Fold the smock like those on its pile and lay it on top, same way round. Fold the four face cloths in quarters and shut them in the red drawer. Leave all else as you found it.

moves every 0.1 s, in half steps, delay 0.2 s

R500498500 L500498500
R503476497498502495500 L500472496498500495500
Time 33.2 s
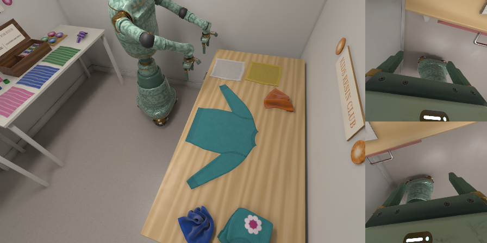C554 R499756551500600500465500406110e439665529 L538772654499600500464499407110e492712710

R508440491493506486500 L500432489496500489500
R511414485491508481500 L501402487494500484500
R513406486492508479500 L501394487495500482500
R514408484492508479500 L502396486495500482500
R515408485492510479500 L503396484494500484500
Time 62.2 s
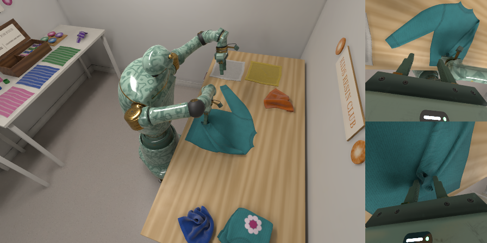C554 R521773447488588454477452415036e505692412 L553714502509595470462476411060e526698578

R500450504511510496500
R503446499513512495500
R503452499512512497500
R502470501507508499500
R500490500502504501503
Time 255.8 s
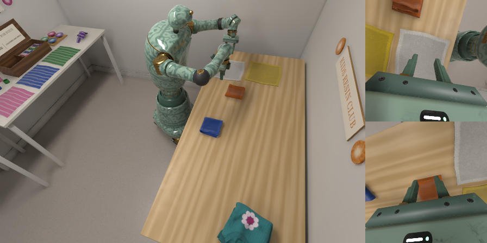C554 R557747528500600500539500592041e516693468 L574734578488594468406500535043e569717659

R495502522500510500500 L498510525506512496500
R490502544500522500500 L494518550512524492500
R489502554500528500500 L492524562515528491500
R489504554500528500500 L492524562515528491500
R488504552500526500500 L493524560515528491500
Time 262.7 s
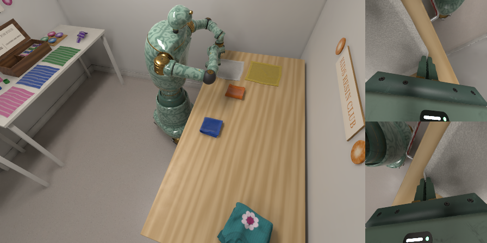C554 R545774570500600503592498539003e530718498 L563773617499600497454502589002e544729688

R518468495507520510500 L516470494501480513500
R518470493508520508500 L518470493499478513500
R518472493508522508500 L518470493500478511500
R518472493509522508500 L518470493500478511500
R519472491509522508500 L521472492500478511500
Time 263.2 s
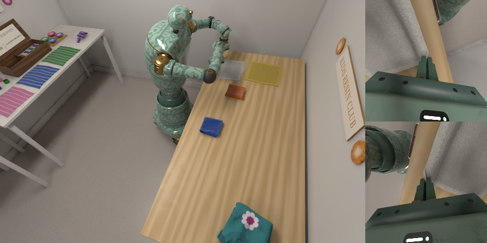C554 R549764569491599509597507523003e530715496 L566764616487599499441494581002e551724684

R525476489508524508500 L526476490500476511500
R532480488506526507500 L532480488500474509500
R536482487505528509500 L536484487500472509500
R536484487505528509500 L536484487500470509500
R534484487506528507500 L536484487500470509500
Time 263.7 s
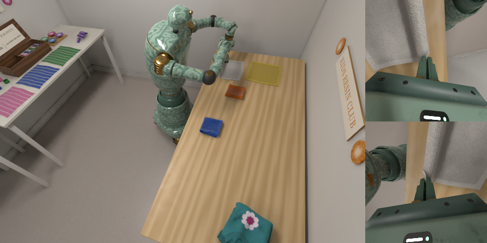C554 R556758566487597519599513502003e529715493 L573758613478597495426487567002e555721680

R532484486504526506500 L533484488501474507500
R521490492503518503500 L521490492500484504500
hold
R498500499
L497498501
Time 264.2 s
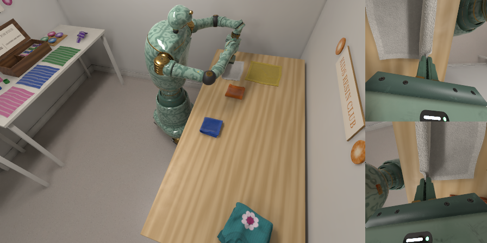C554 R564754563486595526596520480003e529715492 L582754610472595489414480548002e560719676

hold
hold
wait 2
R513502495501508503500 L513504495502492501500
R528506490500514504500 L528506490503484503500
R535508489499518506500 L538508488504482506500
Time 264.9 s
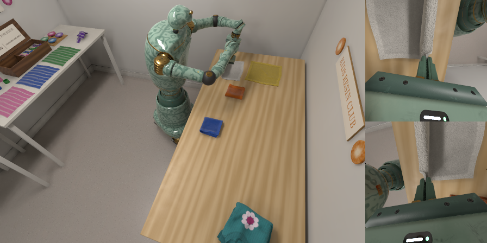C554 R564754563486595526596520480003e529715492 L582754610472596489415481548002e560719676

R533506488500518504500 L538508488504482506500
R533506488502518505500 L535508489503482503500
R533508488502518505500 L533506488504482502500
R533508488500518504500 L535506489503482503500
R533508488500518504500 L535510489503484503500
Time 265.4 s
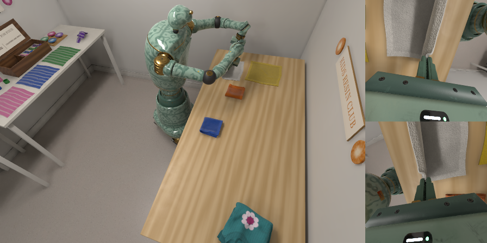C554 R574756560485594530590526465003e530715495 L591756606469594487409475533002e564719669

R531514489500514504500 L533516490505486504500
R528522490499510506500 L528522490505490504500
R526524492499510508500 L526524492505490504500
R526524492499510506500 L526524492505490504500
R527526492499508506500 L527524492507490505500
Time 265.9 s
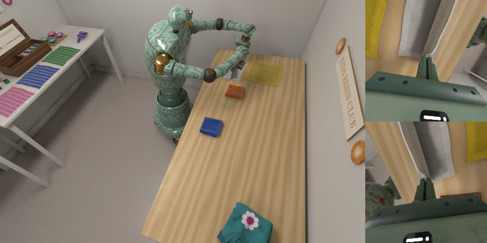C554 R581760557484593532584530455003e531715499 L599760604467593487407470522002e567720663

R526526492499508506500 L526526492507492505500
R520528494499508506500 L520528494505492504500
R515530496499508506500 L513530495505492502500
R512530497498508505500 L511530496505494502500
R511528496498506504500 L511528496503494503500e500518474
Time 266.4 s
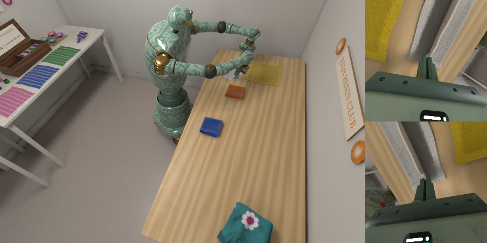C554 R588767555480592533578536449003e532715509 L606767601463592488407464513002e570722654

R506518496499504502500 L506518496
hold
hold
L499498502
hold
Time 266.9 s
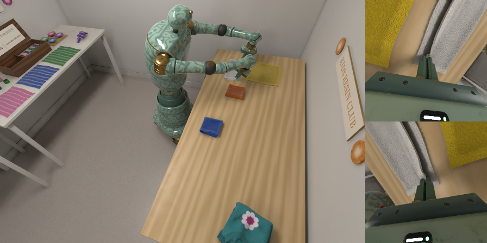C554 R591773555478592534575538445003e533716517 L608773600461591489408462508002e570725649

R499500502500500500511 L499498502502500501511
R499498502 L498496499
R498494499500500500514 L501492498500500500514
R502484496 L504486500
R506474492500500500512 L510476502500500500512
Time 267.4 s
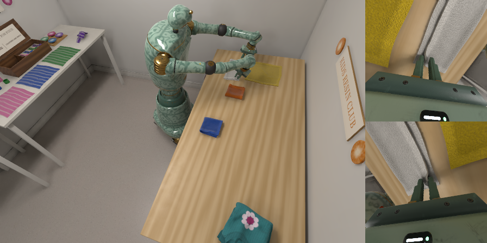C554 R591773555478592534575538445014e533715518 L608773601461591489408462508013e571725649

R509456484 L517458505
R510444478 L520444509501498498500
R502450481497496497500 L510454507503488493500
R489468486493492490500 L495474507507478490500
R480476485490488487500 L487484505510472487500
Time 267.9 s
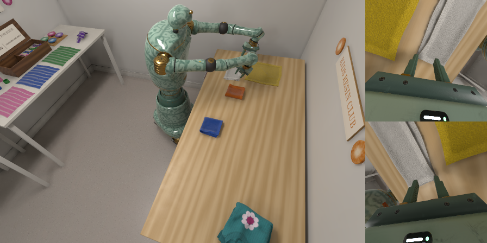C554 R593765551478592534575538445040e533710519 L612765601461592489408462508039e572719648

R478476481490488487500 L488484503511470485500
R477474483491488485500 L487484505511468485500
R479474484491488485503 L486484507511468485500
R480474485489486486500 L487484505511468485500
R480474485489486486500 L489482506511468485500
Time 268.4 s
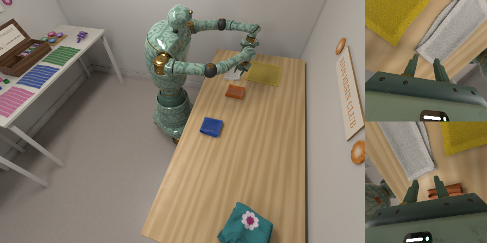C554 R589757547486596525583525451040e532709501 L610760603476597490405474481039e570717657

R478474486490488487500 L488482508510468487500
R479472484490488487500 L486484507510468487503
R480472485490488487500 L486484507513468486500
R480474485490488487500 L486482507513470486500
R481474483497490488500 L487488505508468491500
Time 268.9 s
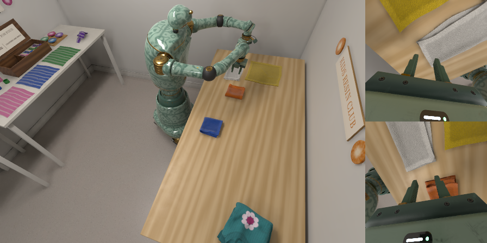C554 R583750543498599513592507460043e528704489 L607755605493600496414492449042e567712665

R479476482506496492500 L488498501503464497500
R480478480511500496500 L489504500501464498500
R478480480512500497500e478516460 L487504499500464500500
R478478480512500497500 L487504501500464500497
R478478480512500497500 L486504498500462500500
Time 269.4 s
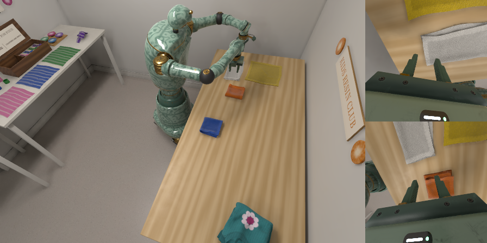C554 R579744538506599514594500465043e525703481 L604754605500600500432500427042e567709667

R480478480513500495500 L487506499500464500500
R480478480513500495500 L487504499500464500500
R485484485510500498500 L491502500500474500500
R492494494 L495500502
hold
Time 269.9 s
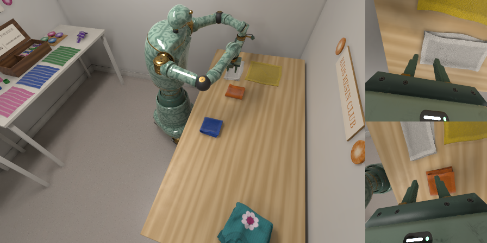C554 R573738533510596526594500465043e518706470 L601755605500600501460501408039e566708669

hold
L500518500490500502500
L498538499482500505500
L499548502480500506500
L499546502482500505500e483538519
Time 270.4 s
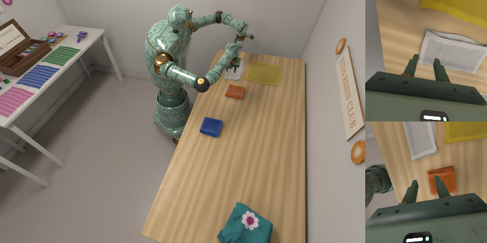C554 R572738532510596528594500465043e517707469 L600757605499600498465498406039e565709670

R498498499 L497542501488500503500
L497538501
L500536500
L498534499
L498522499
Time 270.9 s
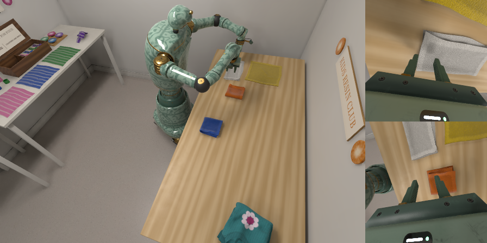C554 R572738532510596527594500465043e517707469 L600769606495599485466484407039e561717674

hold
hold
hold
L500500500
L499502502
L499504502
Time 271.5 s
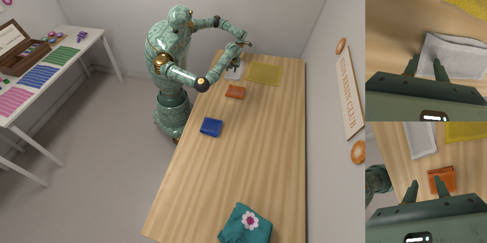C554 R572738532510596527594500465043e517707469 L600774605495599485466484407039e561719673

L500504500
L500504500
L498506499
L497506501
L498504499
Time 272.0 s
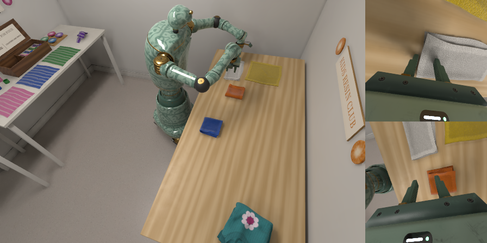C554 R572738532510596527594500465043e517707469 L600775606495599485466484407039e561720673

L498506499
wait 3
L497504501
hold
L498504499500500500496
L497504497
L497504497499500502496
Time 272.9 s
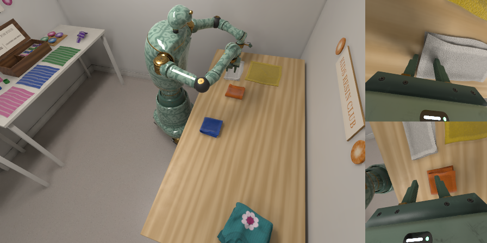C554 R572738532510596527594500465043e517707469 L600776606495599486466485407039e561720673

L496504494
L496504494500500500495
hold
L495504496500502500496
L496504494
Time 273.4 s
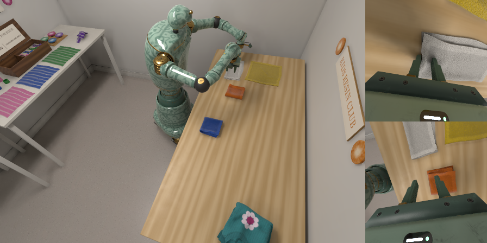C554 R572738532510596527594500465043e517707469 L600776605495599486466485407026e561720673

L496506494500500500496
hold
L495504496502500501491
L494504493502500501491
L495506491500500500495
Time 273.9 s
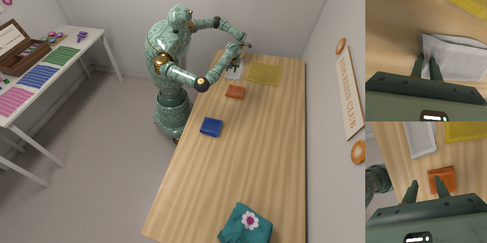C554 R572738532510596527594500465043e517707469 L600776604495599485466484407018e562720672

L495506491500500500495
L494506493
hold
hold
L498506499
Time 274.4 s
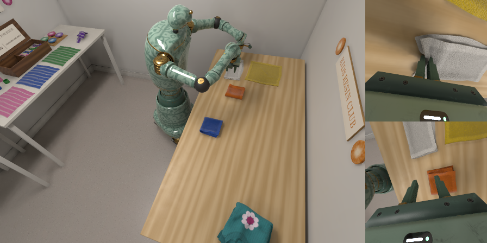C554 R572738532510596527594500465043e517707469 L599775602495599485466485407007e562720671

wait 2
R499498493 L496482494502500501500
R496498485 L494460489504500500500
R492496479503500499500 L491448481507500499500
R491494481 L489448475510500498500
R491494481 L488450468513500495500
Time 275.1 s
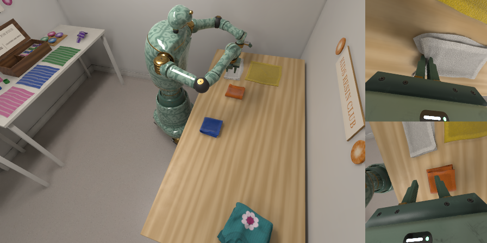C554 R572738530510596528594500465043e516707468 L598770600495599487466486407006e563719671

R491496481 L485456460516500494500
R491496481501500498500 L481460453518500495500
R492496479503500499500 L479466447520500494500
R491496481 L478474445523500493500
R491496481 L477482442523500493500
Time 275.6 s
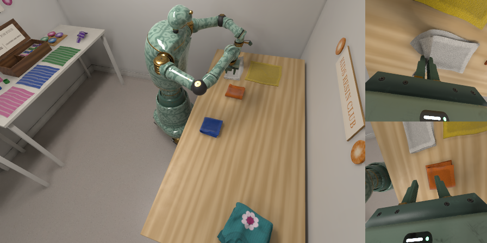C554 R570736525511595529594500465043e513707464 L594758590500600500465500406006e570711660

R493494482501500498500 L476490439523500493500
R493494482 L475500441521500492500
R491496481 L477508444521500492500
R490496483502500501500 L480512450518500493500
R494498489 L488508468513500495500
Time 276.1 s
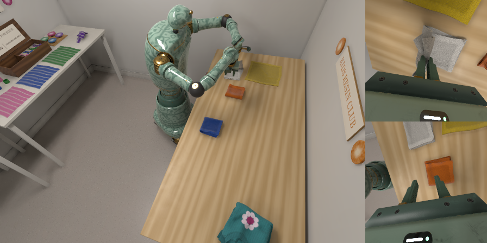C554 R568735520512595530594500465043e509707460 L588756574507598521466522409006e576701638

L494504489
hold
R499498502
hold
hold
